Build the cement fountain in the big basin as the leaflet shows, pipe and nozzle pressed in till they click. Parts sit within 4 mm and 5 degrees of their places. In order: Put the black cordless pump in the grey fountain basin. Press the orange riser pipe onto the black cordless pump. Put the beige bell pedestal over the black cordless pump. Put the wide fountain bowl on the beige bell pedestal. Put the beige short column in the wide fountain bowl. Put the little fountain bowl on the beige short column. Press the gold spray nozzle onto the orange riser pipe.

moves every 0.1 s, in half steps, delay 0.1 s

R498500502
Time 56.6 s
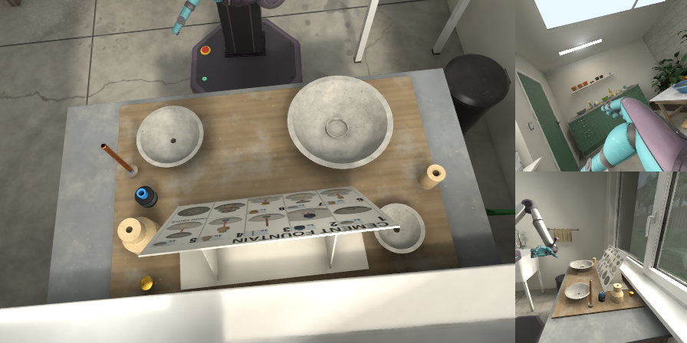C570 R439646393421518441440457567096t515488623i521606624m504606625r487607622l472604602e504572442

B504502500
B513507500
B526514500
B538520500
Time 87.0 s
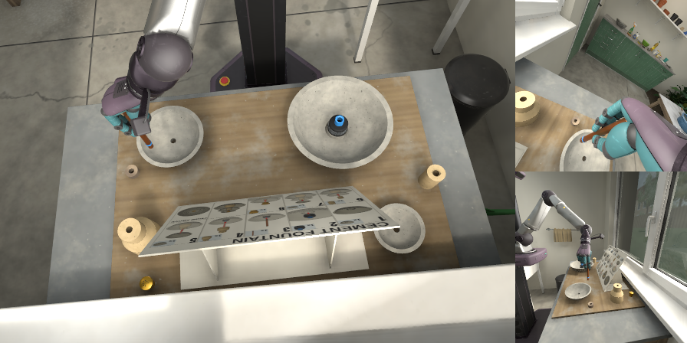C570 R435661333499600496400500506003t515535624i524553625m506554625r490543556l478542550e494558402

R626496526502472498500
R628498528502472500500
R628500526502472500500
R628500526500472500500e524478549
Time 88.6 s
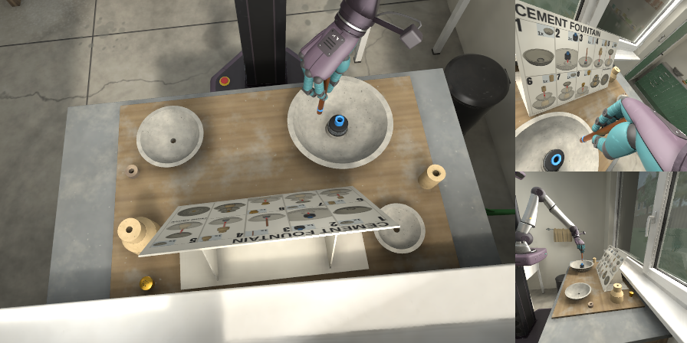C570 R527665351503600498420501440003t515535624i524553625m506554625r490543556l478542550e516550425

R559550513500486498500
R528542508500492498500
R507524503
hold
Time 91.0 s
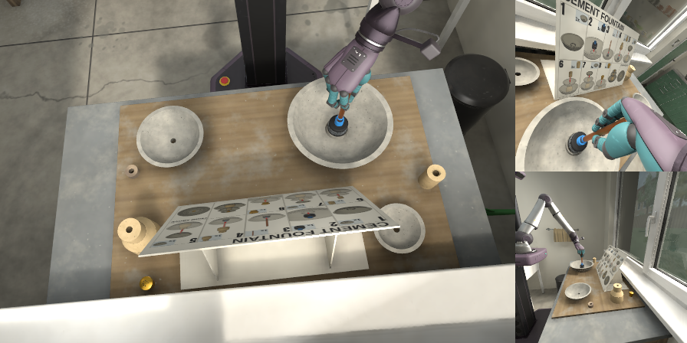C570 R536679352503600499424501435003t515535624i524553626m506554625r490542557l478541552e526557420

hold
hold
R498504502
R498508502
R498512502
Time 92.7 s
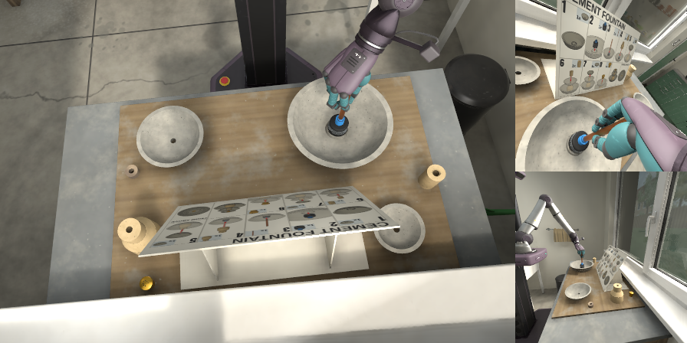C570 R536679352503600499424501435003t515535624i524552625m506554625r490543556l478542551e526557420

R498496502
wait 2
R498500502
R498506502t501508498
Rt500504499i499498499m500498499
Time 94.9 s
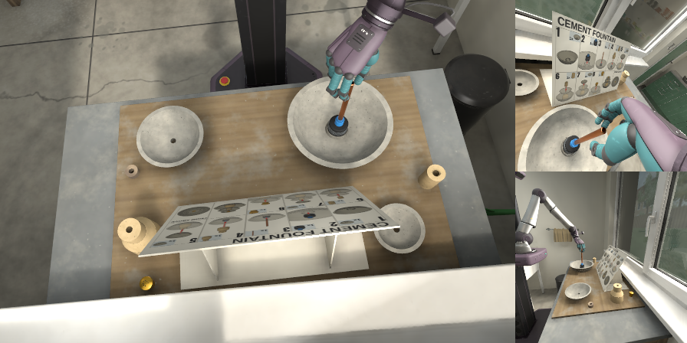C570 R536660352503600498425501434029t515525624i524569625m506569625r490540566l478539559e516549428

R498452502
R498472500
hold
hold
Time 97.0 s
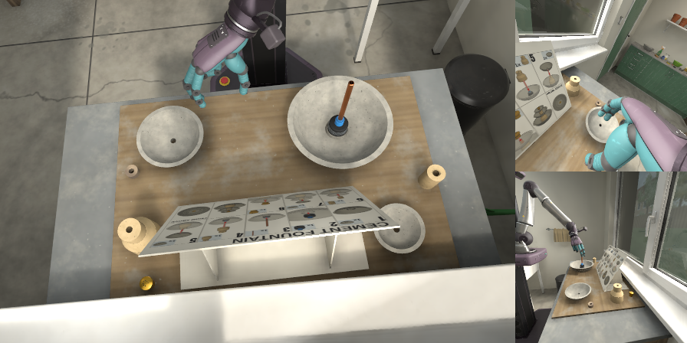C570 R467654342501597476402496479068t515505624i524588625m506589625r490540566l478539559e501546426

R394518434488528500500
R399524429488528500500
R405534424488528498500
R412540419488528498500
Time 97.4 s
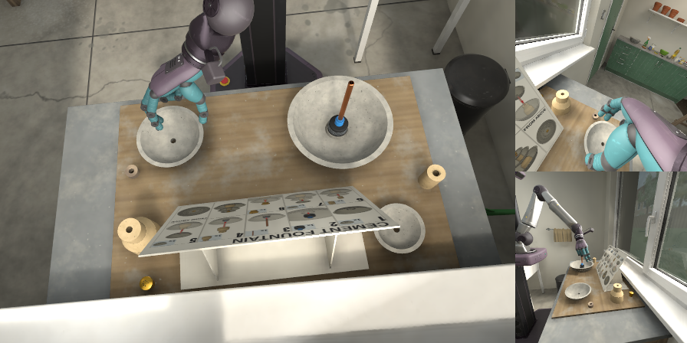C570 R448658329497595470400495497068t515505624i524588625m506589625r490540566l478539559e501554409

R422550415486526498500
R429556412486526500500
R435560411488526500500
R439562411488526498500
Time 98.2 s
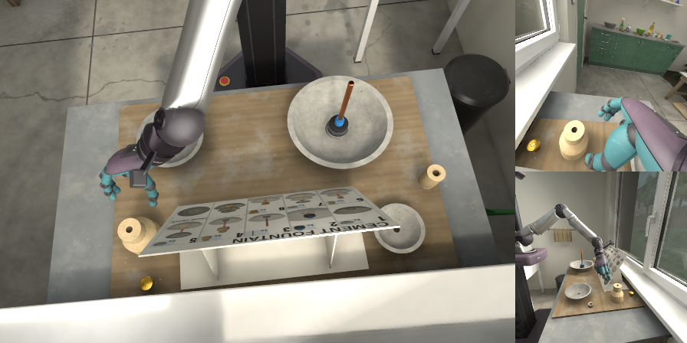C570 R423678297487590459404499529068t515505624i524588625m506589625r490540566l478539559e490584377

R487514482
hold
hold
hold
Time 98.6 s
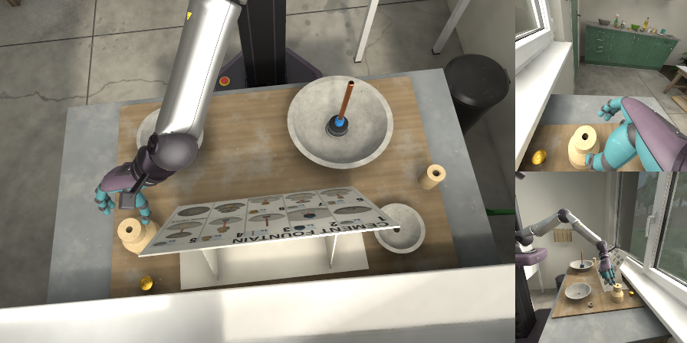C570 R421681294486590458406500533068t515505624i524588625m506589625r490540566l478539559e489587375

hold
hold
R502498502
hold
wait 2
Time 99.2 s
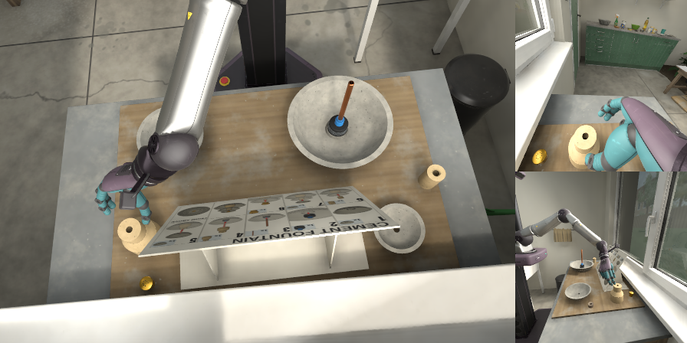C570 R421681294486589458406500533068t515505624i524588625m506589625r490540566l478539559e489587375

R500506498
R497516494
R496534486
R493546481
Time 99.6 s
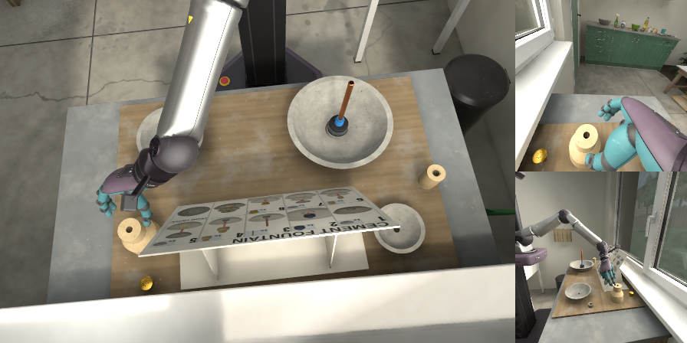C570 R421683292486590458406500533068t515505624i524588625m506589625r490540566l478539559e489590374

R493548479
R493542481t500507500i500494500m500495500
R494530487
R497522492m500495500
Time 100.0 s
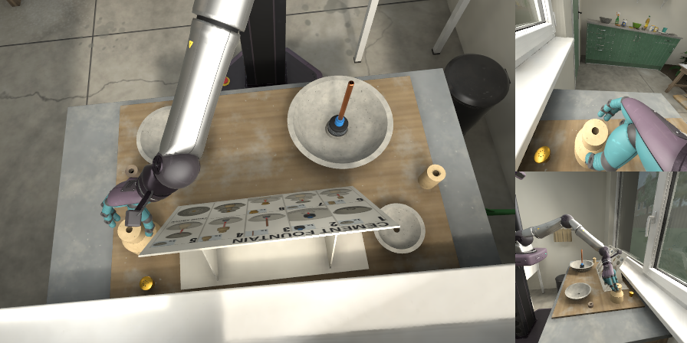C570 R420692288486590458406500533060t515510624i524584625m506585625r490540566l478539559e487598370

R497512496t500505500i500495500m500495500
Rt500504500i500495500m500495500
Rt500504500i500495500m500495500
Rt500504500i500495500m500495500
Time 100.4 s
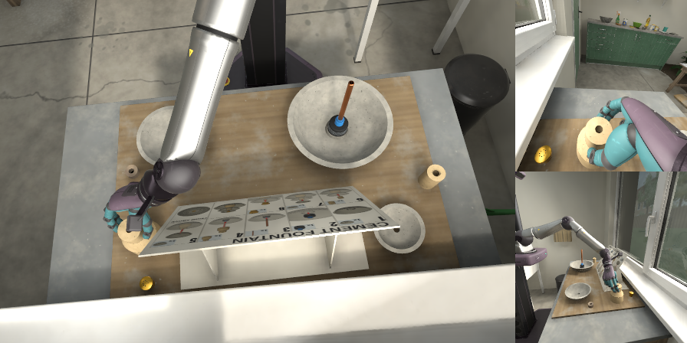C570 R420693288486590458406500533049t515515624i524578625m506580625r490540566l478539559e486600370

Ri500495500m500495500
Rt500499500i500495500m501495500
Rt500501500i500499500m501500500
Rt501511499i499496500m500496499r500500499l501500499
Rt502523495i499491498m499492497r500500497l501500497
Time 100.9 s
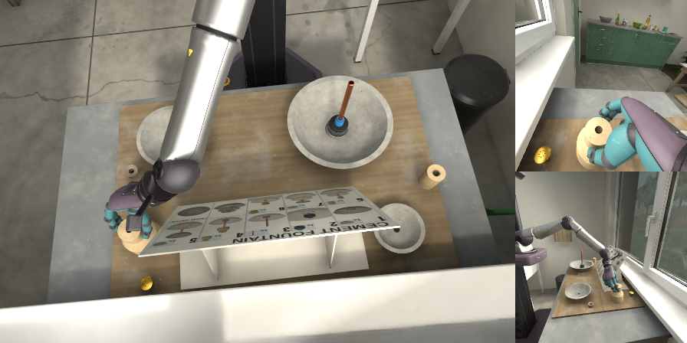C570 R419693288486590458406500533045t515516624i524576626m507576625r490540566l478539559e486600370

Rt502530493i499486497m499487496
Rt502528493r500500497
Rt502528493i498484497m500485496r500500497l501500498
Rr500500497l501501498
R500496502r500500497l501501498
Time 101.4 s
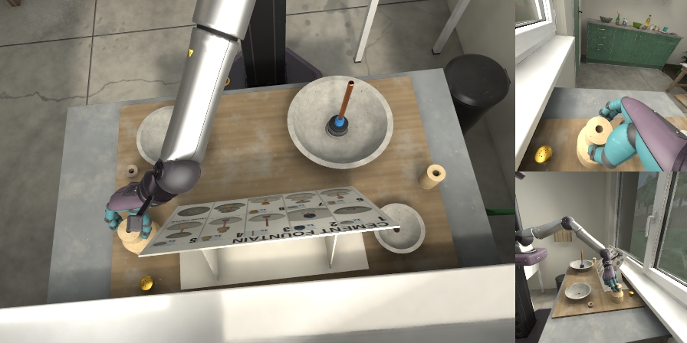C570 R420693288486590458406500533042t516518624i524575625m506575625r490540562l479539556e486600370

R500484502m500486496r500500497l500500498
R501468504
R501444506498496502500t502529492r500501497l500500498
R502424512498492502500
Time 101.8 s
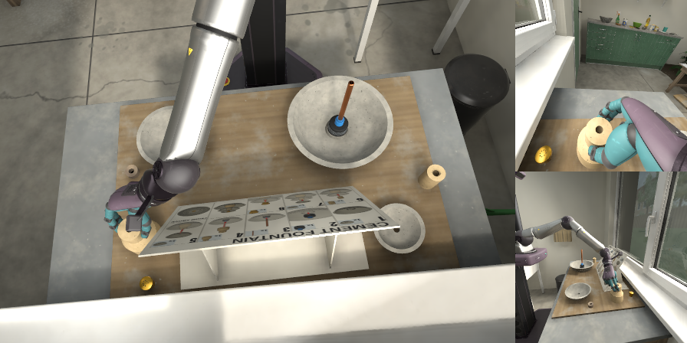C570 R420691288486590458405500533042t515518624i524575625m506575625r491540559l479540553e487597371

R506408523498484500500
R510398539500474500500r499501499l500501499e501398555
R514394550500464500500
R517396558500458500500
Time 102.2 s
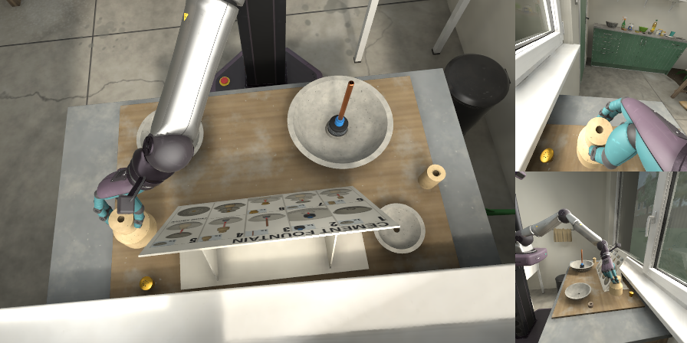C570 R421675292490589456402500521042t514518624i524575625m506575625r490541557l479540552e488580380

R518398560500456500500r500501499l500501499
R518398560500454500500
R518398560500454500500
R518398560500454500500
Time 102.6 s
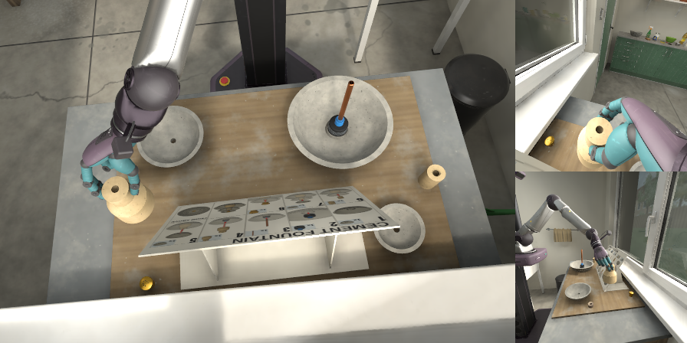C570 R425657302503589455400500493042t514518624i524575625m506575625r490542556l478542551e485561398

R523402557500456500500
R529410556500456500500
R537420553502454500500
R545428552500454500500t504529493r500501500
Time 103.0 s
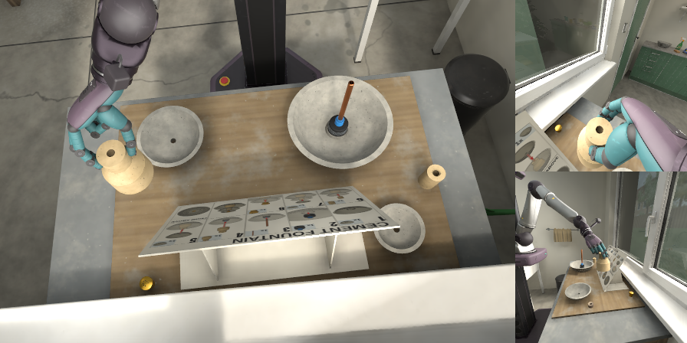C570 R430640313515589458406499466042t514518624i524575625m506575625r490542556l478542551e476549419

R554438548500454500500
R564448546500454498500
R574462543500454498500
R582472542500454498500
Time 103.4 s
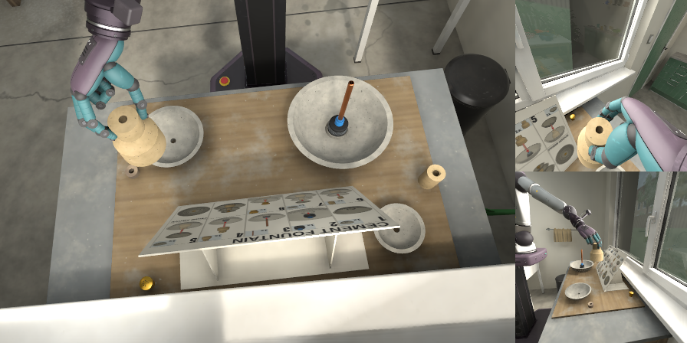C570 R440630321526590464420499440042t514518624i524575625m506575625r490543556l478542551e472545435

R591482538500454498500e487494557
R599490535500454498500e487496547
R605498534500454498500e488498538
R611502533500454498500e489500530
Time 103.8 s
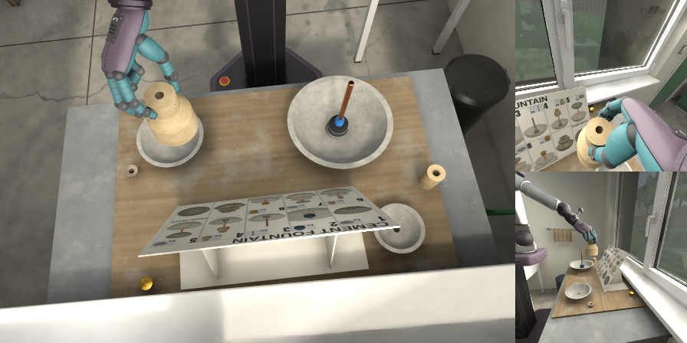C570 R457628329535590473440499420042t514518624i524575625m506575625r490543556l478542551e471543445

R613504533502454498500
R611504533502454498500
R611504533500454498500t505529492
R611504533500454498500
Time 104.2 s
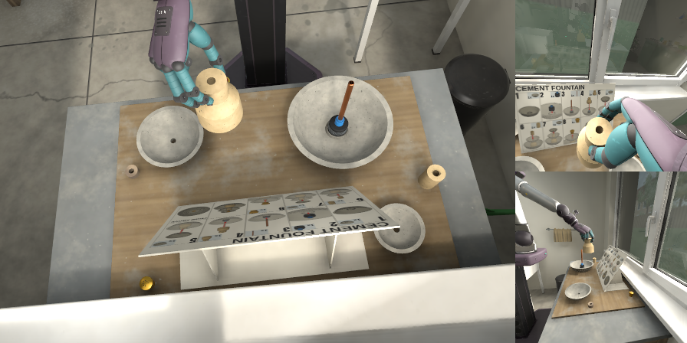C570 R477629335541590484465500406042t515518624i524575625m506575625r490543556l478542551e469543449

R611504533500454498500
R611504533500454498500
R611504533500454498500
R611504533502454498500
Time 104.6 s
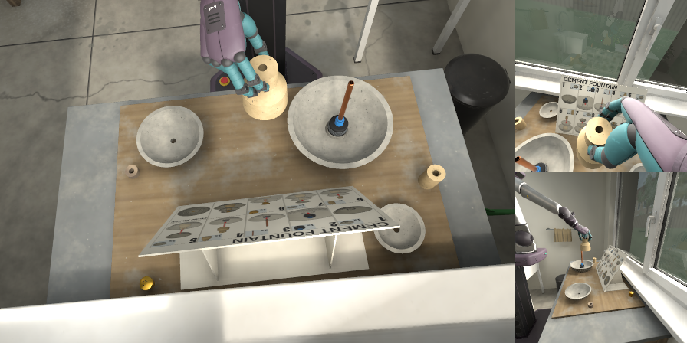C570 R498630341544590496493499400042t516518624i524575625m506575625r490543556l478542551e464545448

R611504533502454498500
R611504533500456498500
R611506533500456498500
R607512534500456498500
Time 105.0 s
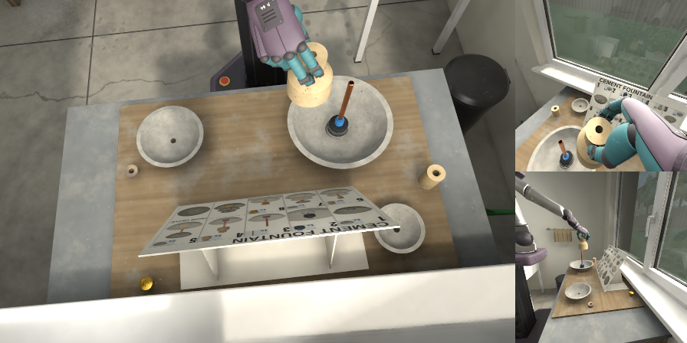C570 R518632347543590510522500402042t516518624i524575625m506575625r490543556l478542551e459547441

R590534528500462500500t502529492
R566556522500472500500
R536558512
R515546508
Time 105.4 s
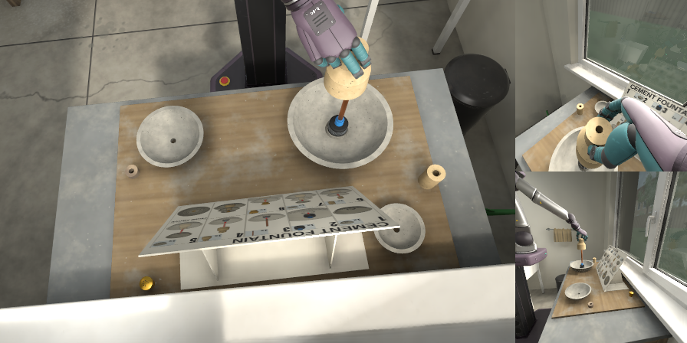C570 R534639352540590519543500410042t516518624i524575625m506575625r490543556l478542551e455551429

R503524504
hold
hold
hold
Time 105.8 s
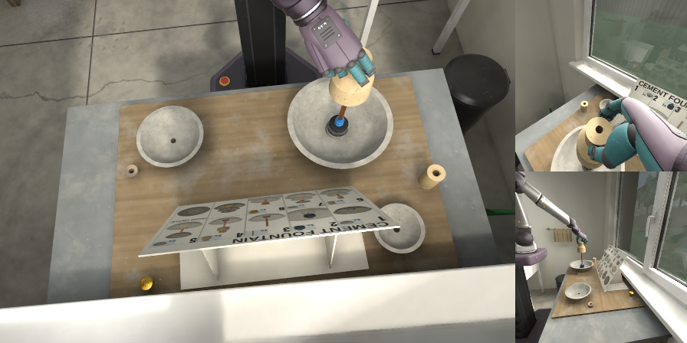C570 R535644353540589519543500410042t515518624i524575625m506575625r490543556l478542551e454552426

R498508502
R498520500
R500536500500498500500
R500540498
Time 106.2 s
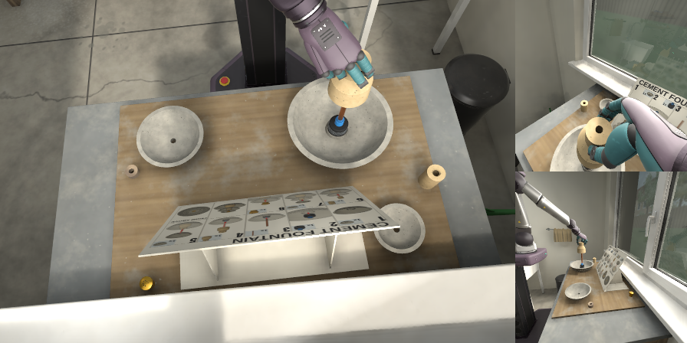C570 R535647352540590519543500410042t515518624i524575625m506575625r490543556l478542551e453554423

R500538500
R500530502
R501526504
R498524502
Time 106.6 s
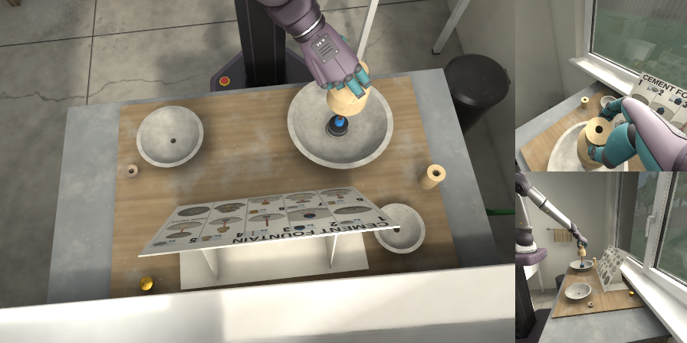C570 R535654352540589520544500410042t515518624i524575625m506575625r490543556l478542551e452557418

R498530502
R498540502
R498554502
R498564502
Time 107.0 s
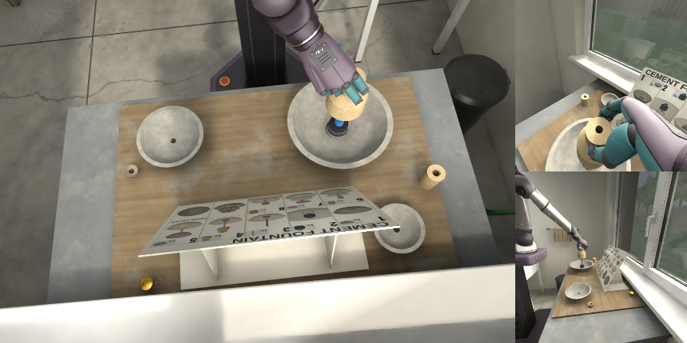C570 R535661352540590520544500410042t515518624i524575625m506575625r490543556l478542551e450561412

R498568502
R498570502
R498572502
R498572502
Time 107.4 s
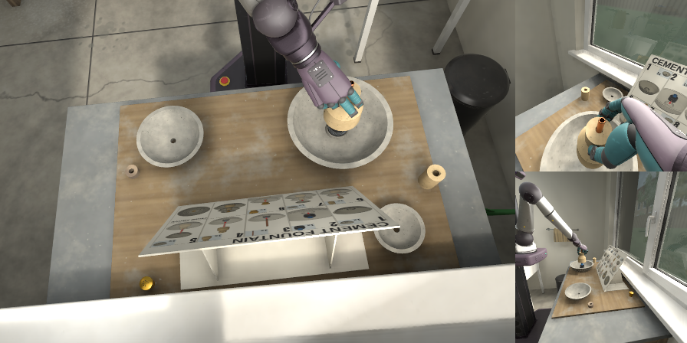C570 R535674352540589520544500410042t515518624i524575625m506575625r490543556l478542551e448570402

R498568502
R498558502
R498542502
R498528502
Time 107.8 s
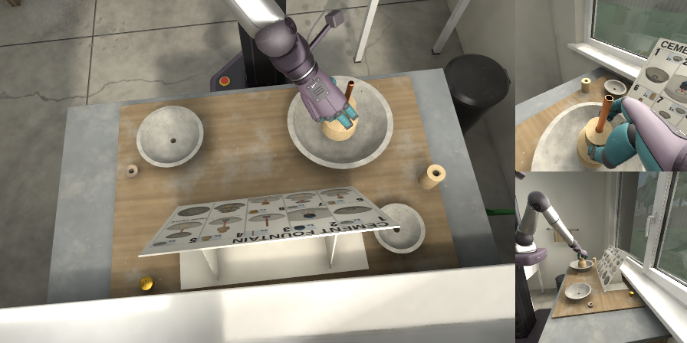C570 R535687352540589520544500410042t515518624i524575625m506575625r490543556l478542551e446579394

hold
hold
R498498502
hold
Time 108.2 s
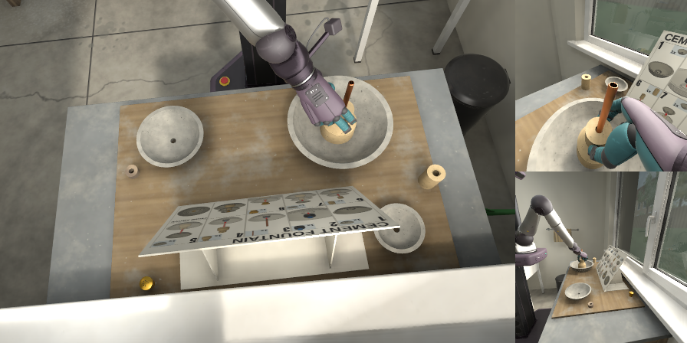C570 R535690352540590520544500410043t516518624i524575626m506575625r490543556l478542551e446580393

hold
R498500502t501515498i500492499m500493499
Rt499500500i500499500m500499500
Rt500498500i500502500m500502500
Rt500496500i499504500m500504500
Rt500491500i499510500m500510500r500499502l500499501
Ri500510500m500510500r500497503l501497503
Rt500495500i500505500m500505500r500498506l501498505
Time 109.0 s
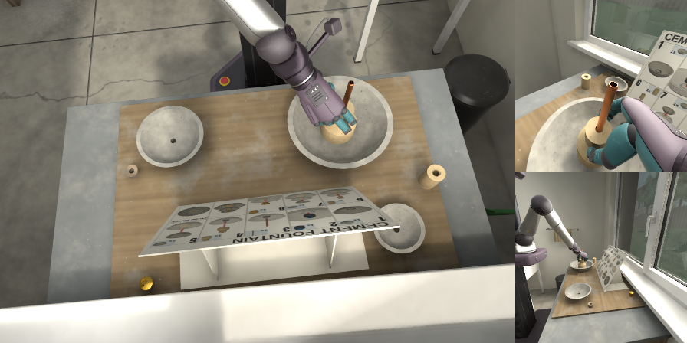C570 R535690352540590520544500410056t516511625i523582626m506582626r490542557l478541551e446580393

Rt500499500l500499504
R496494501t500498500i500502500m500502500r500500503
R489486498r500500502l500501503
R480472491t500497500r500500502
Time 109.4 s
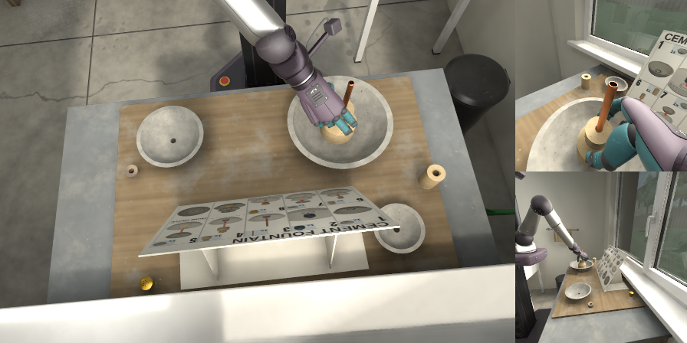C570 R535689352540590520544500410064t515507625i524586626m506586626r490540562l478539556e445580394

R470458487r500500502l500500502
R467452485r500500502l500500501
R470460489r500500502
R481472493l501500501
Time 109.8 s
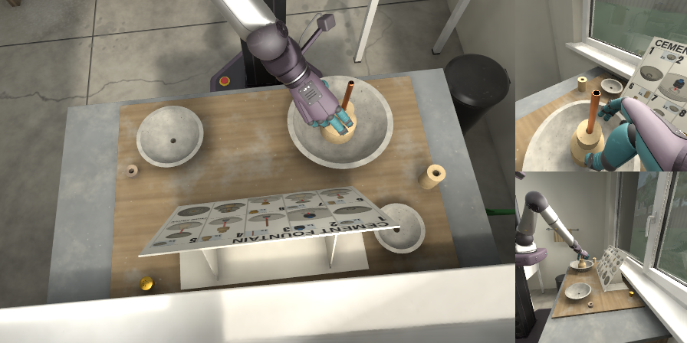C570 R530682350540590519544500410068t515505625i524588626m506588626r490540565l478540558e443575400

hold
hold
Rl500499501
hold
hold
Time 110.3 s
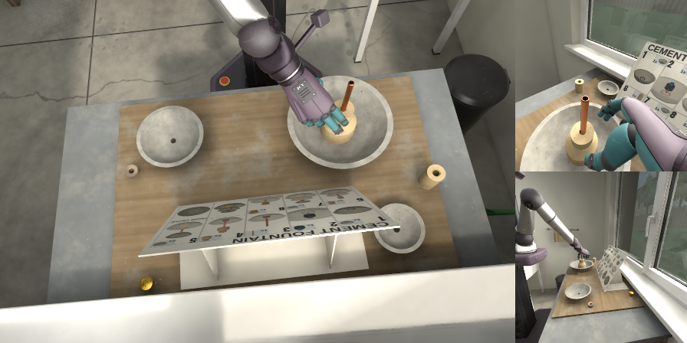C570 R528680349540590520544500410068t515505625i524588626m506588626r490540566l479539560e442574401

Ri500501500
Rt500496500i499506500m500503500r500500503l500500501
Rt500490500i499511500m499509500r499501525l501497513
Rt500485499i498512500m498515500r496527551l499509537
Rt500487498i498512498m498515499r497554552l495542547
Rr498564530l492566529
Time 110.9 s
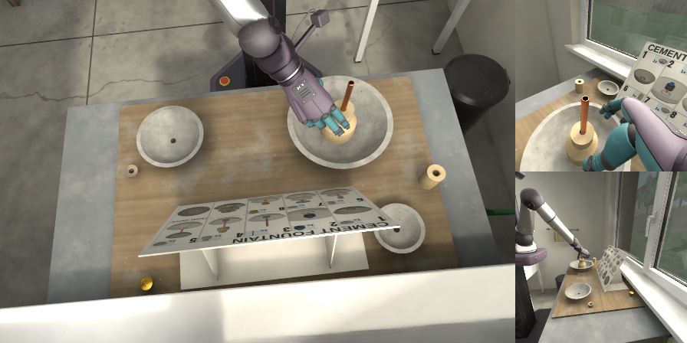C570 R528680349540590520544500410092t515493624i522601626m505599626r488549605l479539586e442575401

Rm499505500r501537508l494553508
Rr501517498l498528493
Rt500499500r500508498l500510495
R496498503500502500500t500510502i500497500m500494500r500498499l500495502
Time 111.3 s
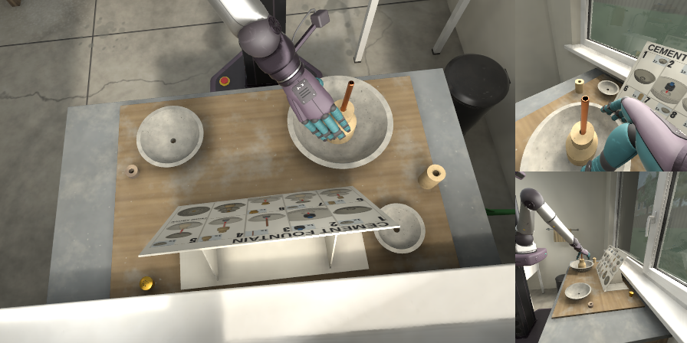C570 R528680349540590520544500410096t515488623i521602625m504607625r488601623l472600605e442575401

R488492504502506500500t500517502i500490500m500488500r500489499l500489505
R474486504506512497500t500516501r500488500l500491504
R453478508511522492500t500511500i500494499m500488500r500489500l501493503
R433474511517532489500t500510500i500493499m500488500r500488500l500486501
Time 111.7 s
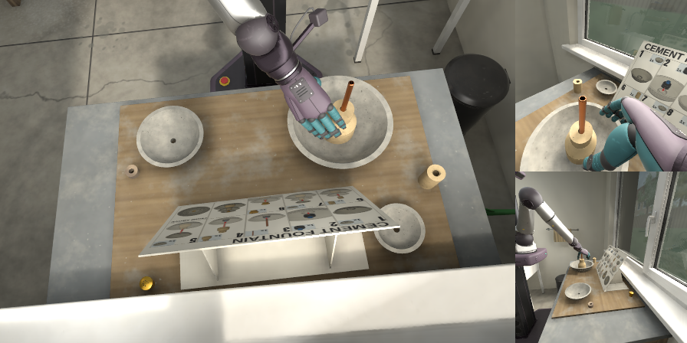C570 R525679349542589520539502408075t515504625i521592626m504596625r488593621l472591608e440573405

R421474513518538489500t500513500i500489500m500488500r500488500
R419476513518538489500t500512500i500489500m500488500r500488500l500489500
R417482513518538487500t500509500i500489500m500488500r500488500l500491499
R415488512518538487500t500509500i500488500m500488500r500488500l500496500
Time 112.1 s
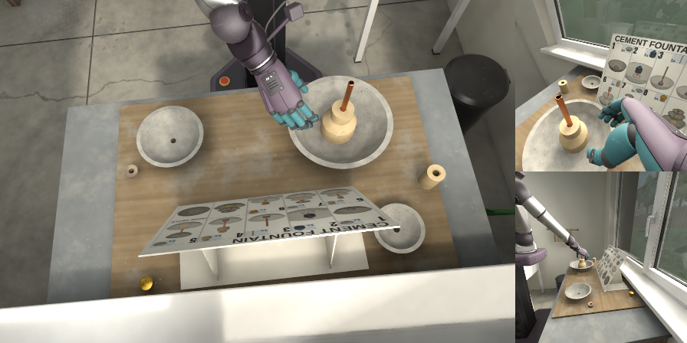C570 R512674351552583518518510402049t515517625i521581626m504581626r488578622l472577609e434569418

R413494514520538487500t500509500i500488500m500488500r500495500l500496500
R413496514520538489500t500503499i500498499m500499499r500497500
R413500514520538489500t501513497i500493499m500496499r500497500l500496500
R413500514518538489500t500504499i500496500
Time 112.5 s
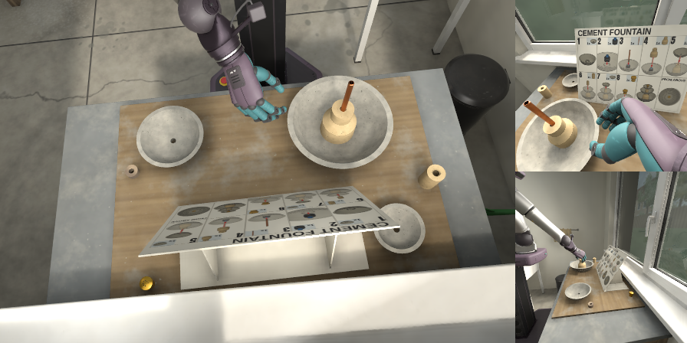C570 R496673353563576514495522403031t515525624i521571625m504571625r488570622l472572609e431567428

R413502514518538489500t501512497i500491499m500494499
R413500514518538489500t499496501i500499500m500498500
R413500516518538487500t500503499i500498499
R413500516518538487500t499493502i500503501m500501501
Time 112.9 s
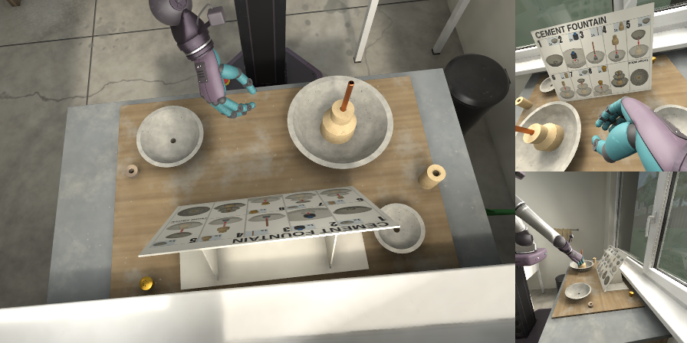C570 R481673354571570506474534410018t516532623i521564625m504566624r488567622l472569609e430565436

R413500516518538489500
R415502516518538489500
R415502514518538489500
R415500514520538489500
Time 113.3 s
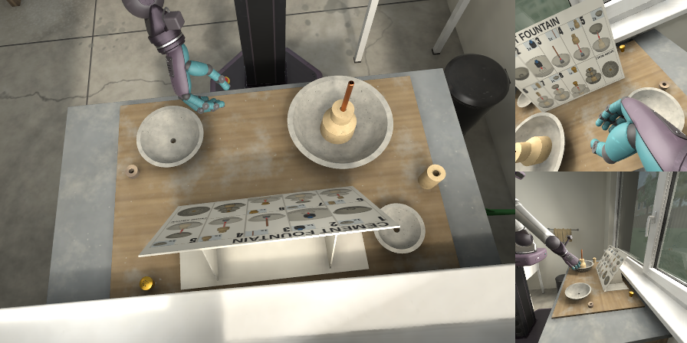C570 R465673357577564496457547423024t515527624i521567626m504567625r488567622l472569609e432562441

R415500514520538489500
R417500515518538489500
R417502515518538489500
R420506517518538487500
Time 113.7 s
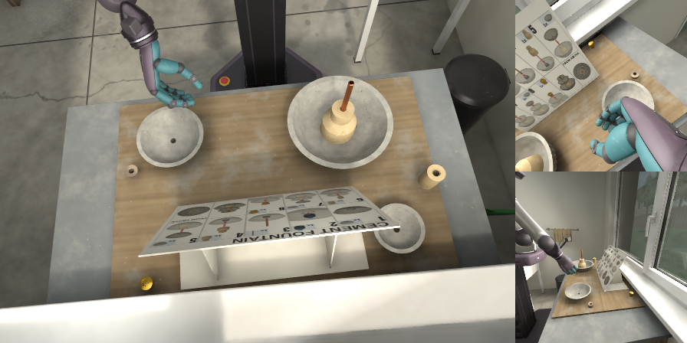C570 R450673358579559485444559442025t515527624i521567626m504567625r488567622l472569609e435560441

R421512515518538487500
R425516514518538489500
R429522513520538489500
R433528513520538489500
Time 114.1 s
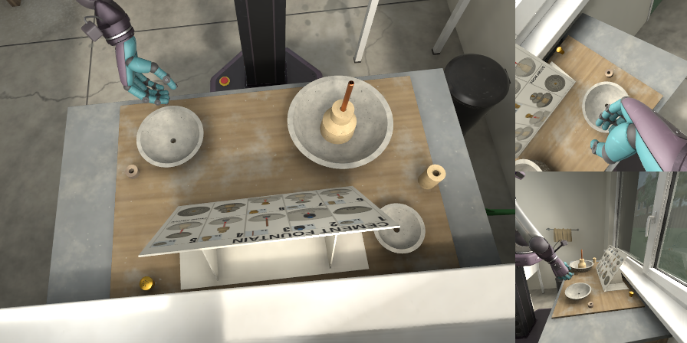C570 R435675360578556472438569464025t515527624i521567626m504567625r488567622l472569609e435560438

R435534512518538489500
R439538512518538489500
R443544513518538489500e479526473
R447550512518538489500e477530469
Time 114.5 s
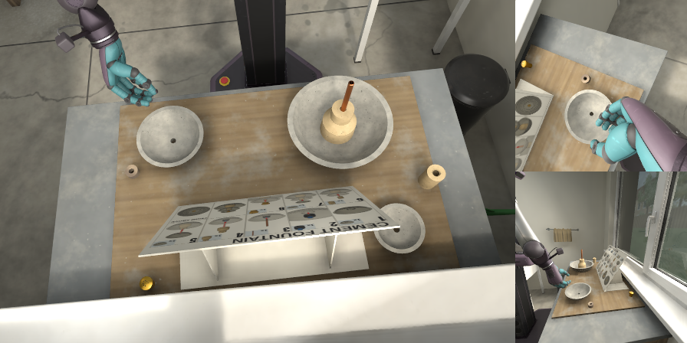C570 R423681362575554461438577488025t515527624i521567626m504567625r488567622l472569609e432564433

R451556512518538489500e476534465
R455558509518536489500e478536461
R465552508517530491500
R477540506511522494500
